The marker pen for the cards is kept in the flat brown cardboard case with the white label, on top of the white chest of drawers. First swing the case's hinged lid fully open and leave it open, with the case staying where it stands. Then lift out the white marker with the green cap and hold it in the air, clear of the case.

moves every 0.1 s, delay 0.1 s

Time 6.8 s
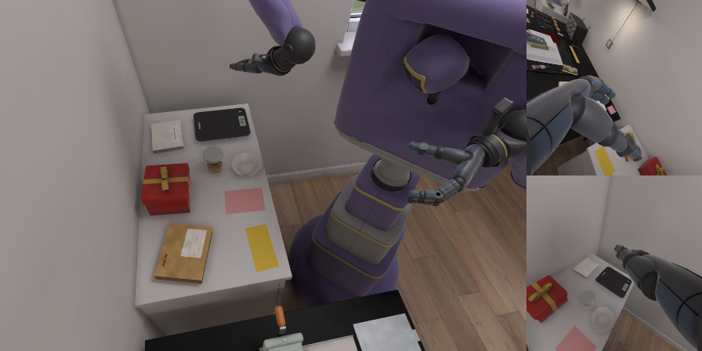C553 R495630420465592483464504593026t552588563i526630585m507630585e487549454 L575613340407528524517475595083t528505606i526405606m507405606e675646366

Rt499500500 Lt504424459i500477485m500477485
Lt484446469i500488490m500488490
Li500492493m500492493
Lt492492495i500495495m500495495
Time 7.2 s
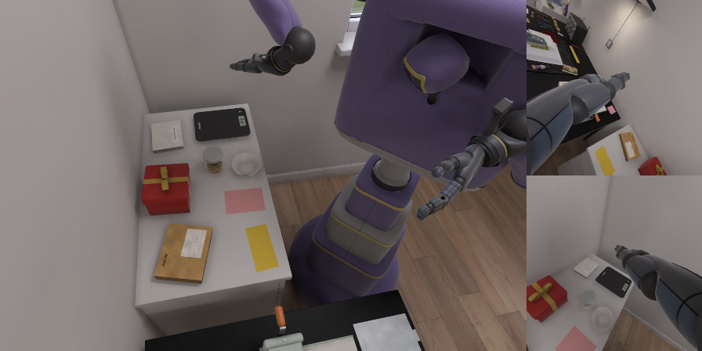C553 R495630420465592483464504593027t551588563i526630584m507630584e487549454 L575613340407528524517475595031t563422569i526376590m507376590e675646366

Lt494497500i500496496m500496496
R500497498500498500500 L498499501498502500500t498499500
R497494494501495499500e503491497 L493499501495505499500t497499500
R493490489502492498500e505484496 L489499501491508497500t499499500i500499499m500499499
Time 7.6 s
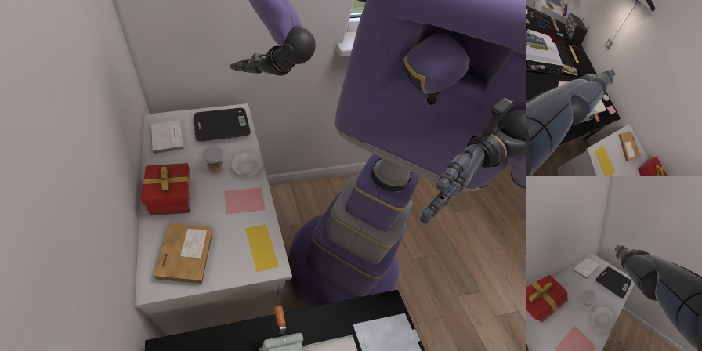C553 R495630420465592483463504593027t551588563i526630584m507630584e487549454 L574613341407529525518477596027t553413564i526370585m507370585e674646365

R491487486503490498500e505484497 L485499501488510496500t500500499
R490487484503488498500 L483499501488512496500t499499499
R490487484503488497500 L483498502487512496500
R490487485503488497500 L483498502487512496500t496498500
